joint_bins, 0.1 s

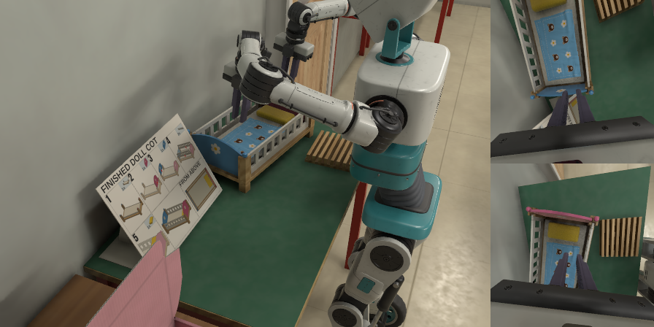R joints 106 48 -92 112 -84 93 -15, 447 -207 257, 14 -2 -99, -97 20 -14, 20. L joints 115 22 -106 91 -74 79 -36, 503 68 258, 15 -3 -99, -97 20 -15, 20. Torso joints 394. Base. Camera -108 1382 1103, 33 -74 -58, -91 -41 0

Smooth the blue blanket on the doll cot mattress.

130 132 130 127 131 131 123 120 130 130 129 125 130 132 123 120 128 128 128 128
